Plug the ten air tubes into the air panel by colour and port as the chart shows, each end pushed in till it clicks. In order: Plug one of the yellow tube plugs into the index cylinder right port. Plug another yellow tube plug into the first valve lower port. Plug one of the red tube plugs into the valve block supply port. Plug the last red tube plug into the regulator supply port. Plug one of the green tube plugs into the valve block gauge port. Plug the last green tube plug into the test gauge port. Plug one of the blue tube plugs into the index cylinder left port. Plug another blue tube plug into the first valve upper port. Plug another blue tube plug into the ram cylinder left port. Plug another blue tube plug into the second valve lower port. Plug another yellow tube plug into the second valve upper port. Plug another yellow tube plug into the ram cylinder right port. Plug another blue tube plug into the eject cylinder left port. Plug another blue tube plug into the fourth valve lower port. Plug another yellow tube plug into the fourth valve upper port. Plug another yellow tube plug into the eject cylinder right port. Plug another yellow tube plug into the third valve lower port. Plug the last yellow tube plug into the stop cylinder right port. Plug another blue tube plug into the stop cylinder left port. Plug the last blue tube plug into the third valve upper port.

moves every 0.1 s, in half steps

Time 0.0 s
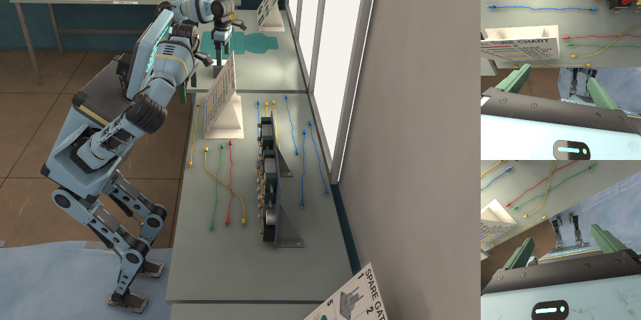C538 R457694602500600499477499403110e432675539 L485698687500600499476499403110e426667731

hold
R500496500 L500494500
R498482500e498484502 L498482500e500488502
R496466501e494468503 L498468500e499472504
R496454501500500498500e490456503 L498454500500500498500e498460502
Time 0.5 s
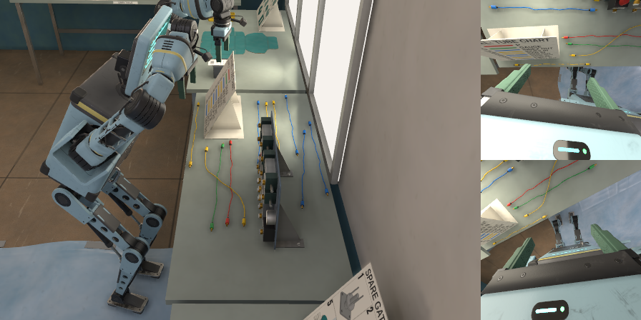C538 R457688602500600499477499403110e431671539 L485693687500600499476499403110e426664731

R498446500e489452507 L498444500e498456496
R500446500e489452509 L498446500e498456496
R500456500e493456505 L498456500e496458499
R500462500e494460503 L500462500e496458501
R500460500e492458503 L500460500e496456499
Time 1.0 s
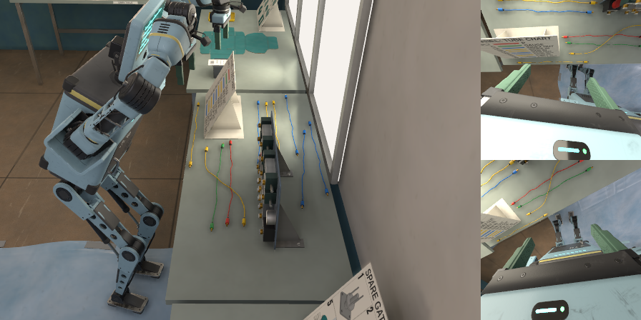C538 R456676602501600499477499403110e429659541 L484680687501600499476499403110e425652730

R500458500e492458503 L500458500e496456499
R500460500e494460503 L500460500e496456499
R502462500e494460503 L502462500e496456499
R504470499e496464499 L504472499e498458500
R506486499e499476496 L506488499e502468502
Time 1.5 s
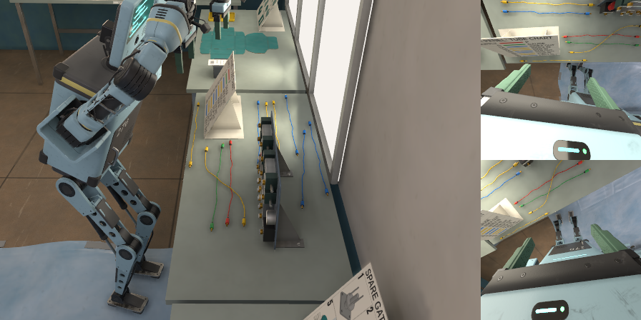C538 R456665602501600499477499403110e427648542 L484670687501600499476499403110e425640730

R506500497500500502500e501492496 L506500499500500502500e504488501
L502504500
R500500500 L500500500
hold
hold
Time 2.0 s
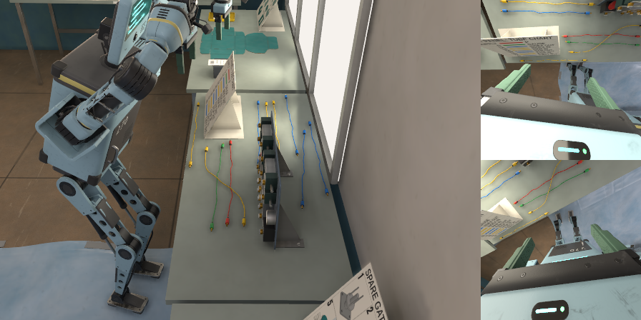C538 R457666602500600499477499403110e427647541 L485670687500600499476499403110e425639730

E497506
E489526
E478550
E472563
E476555
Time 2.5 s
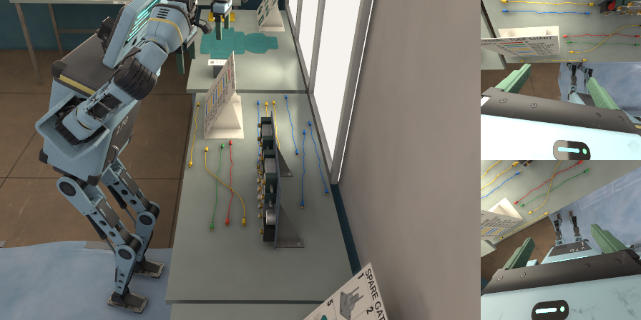C538 R457666602500600499477499403110e427647541 L485670687500600499476499403110e425639730

hold
hold
hold
hold
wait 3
B500498502
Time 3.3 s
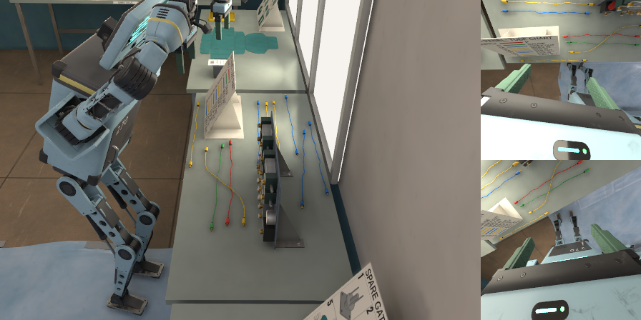C538 R457666602500600499477499403110e427647541 L485670687500600499476499403110e425639730

B499493508
B499486516
B498479524
B498474530
B498470535
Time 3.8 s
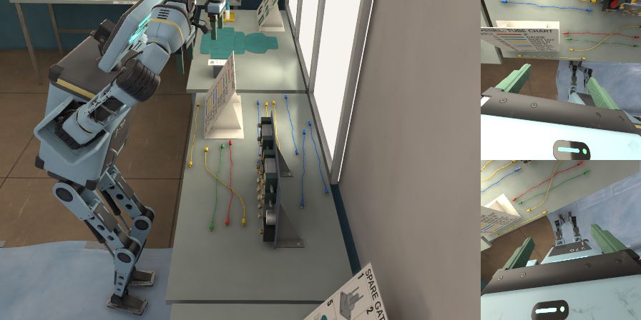C538 R456666600500600499483499401110e430647537 L478670687500600499483499402110e415639725

B498467537
B498467538
B498469536
B498472532
B498476527
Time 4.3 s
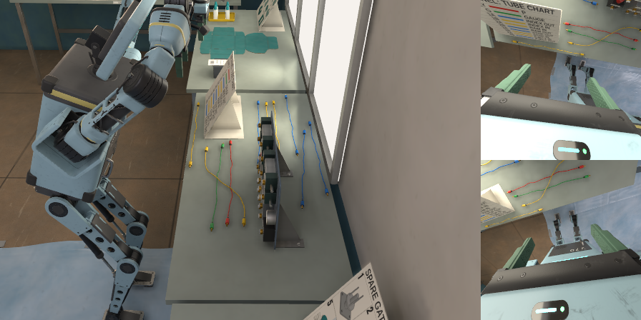C538 R454666595500600499497499400110e437647530 L464670684500600499496499400110e397639714

B499483521
B500490512
hold
hold
hold
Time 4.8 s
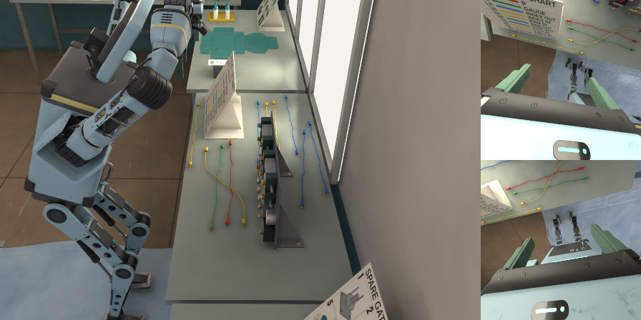C538 R454666593500600499501499400110e439647528 L460670683500600499500499400110e392639710

hold
hold
hold
hold
hold
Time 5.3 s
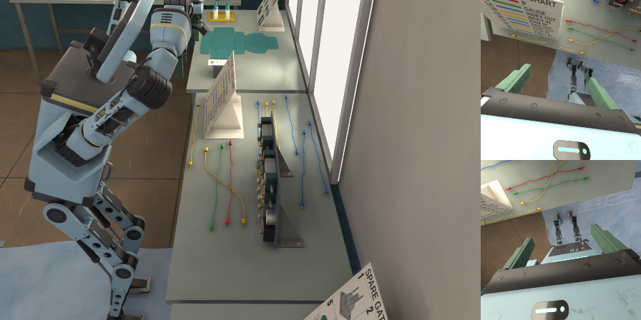C538 R454666594500600499501499400110e439647528 L460670683500600499500499400110e392639710

hold
L498500502
L496500508500498500500
L494500516500498498500
L492500524500496496500
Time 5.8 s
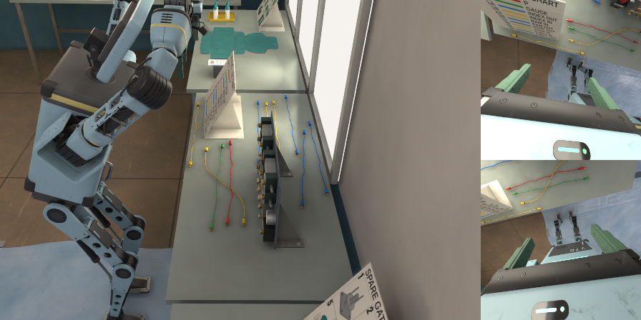C538 R454666594500600499501499400110e439647528 L459670686501600499501499400110e391639711

L488502530500494496500e478506514
L484502534500494498500e474508514
L482504540500494496500e470512520
L480508546498492496500e466518524
L476510550498492496500e464522526
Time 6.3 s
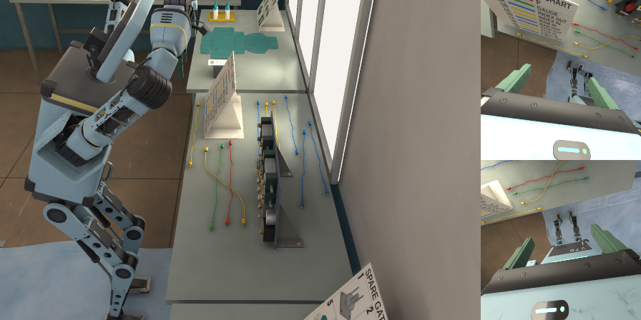C538 R454666594500600499501499400110e439647528 L454671697505600498508498400110e383642717

L474514552498492496500e462528530
L472516552498494494500e460532532
L472524552496494494500e460538532
L472530552496494496500e462542532
L474536548494496496500e464546532
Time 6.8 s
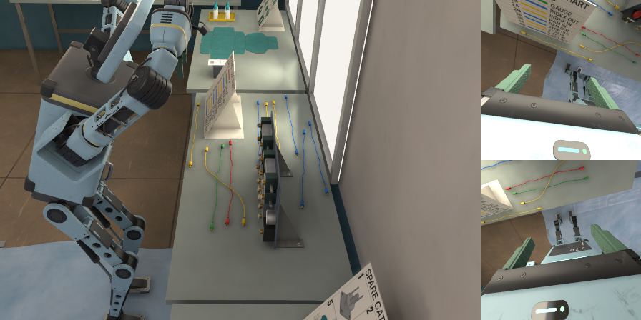C538 R454666594500600499501499400110e439647528 L447677709510599496513495401110e373652725

L476540544494498496500e468552534
L478546538494498496500e474558534
L484550530494500496500e478562532
L490554520494504496500e486564528
L496556512494508496500e494568526
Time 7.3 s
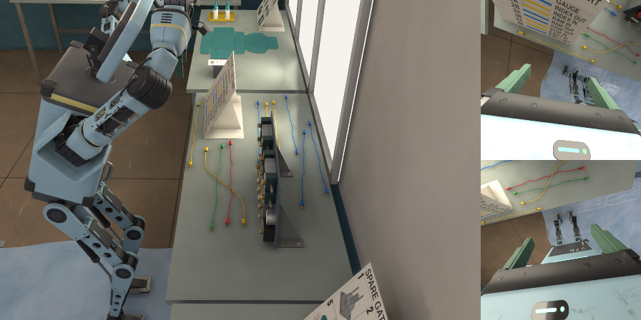C538 R454666594500600499501499400110e439647528 L442690719514598490513488402110e366669734

L502556502494510496500e502566524
L510556494496510496500e512566522
L518552488498506494500e520562518
L526550484498498494500e524564516
L532544482498492494500e530556512
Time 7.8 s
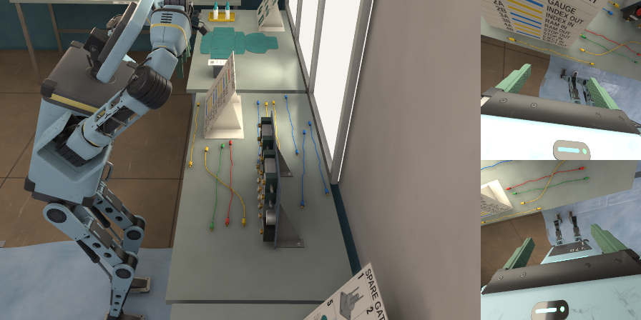C538 R454666594500600499501499400110e439647528 L447706716519597485508483402110e369687740

L538538476500488494500e536546508
L540532470500488494500e542540506
L542526464502490492500e546536504
L546518458504492490500e548530500
L546514454504494490500e552524498
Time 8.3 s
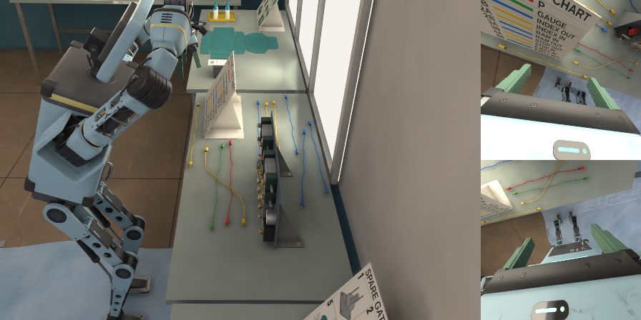C538 R454666594500600499501499400110e439647528 L459713707527596489516484402110e381698741

L544504452504496488500e554516496
L542500448506496488500e552506494
L540494448508496486500e550498492
L538488448508498486500e546492492
L534486450508498486500e546486488
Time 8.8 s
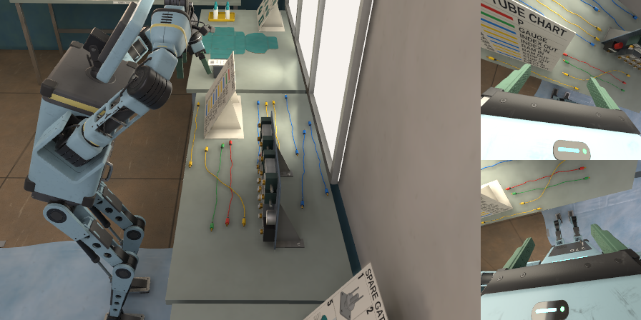C538 R454666594500600499501499400110e439647528 L470712693539592496517489402110e395699739

L532482452508498484500e544484486
L528482452508498484500e540482486
L524482456510498484500e538482486
L522478460510500484500e532476486
L518480462508500486500e528472486
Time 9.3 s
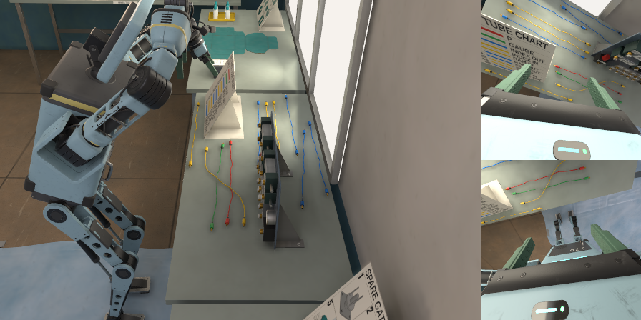C538 R454665594500600499501499400110e439647528 L477706681552585505518495402110e406694735

L514480466506500486500e522472486
L512482470506500488500e522478488
L510482474506500488500e520480488
L508486478506500490500e516484490
Re498498498 L506486482504498492500e510482492
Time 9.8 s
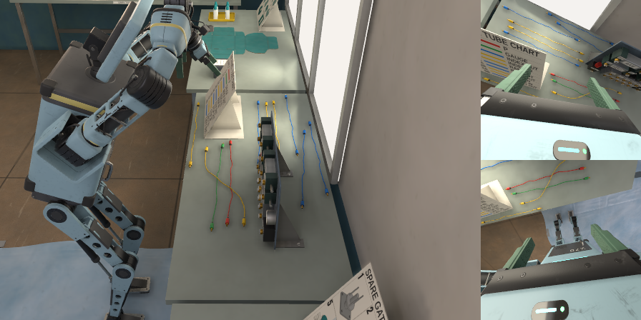C538 R454665594500600499501499400110e439647528 L480702674560579510518499402110e411688732

L504490486502500494500e506486494
L504492490502500494500e504490496
L502494494502500496500e502490496
L500498496502500498500
hold
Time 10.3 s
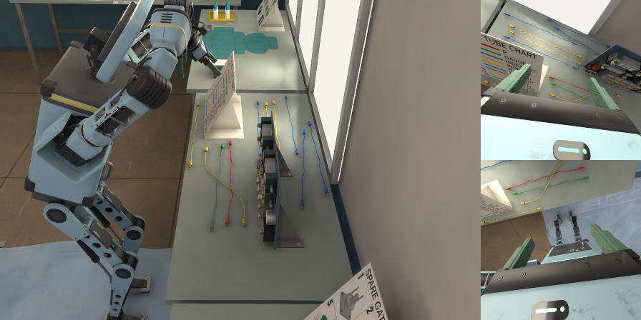C538 R454666594500600499501499400110e439647528 L480700672563577512518500402110e413685730

hold
hold
R516512490498504498460e498500488 L498514498500496500460
R534528476498508496460e496498474 L494528496500490500460
R550540462496512494460 L492542492500486500460
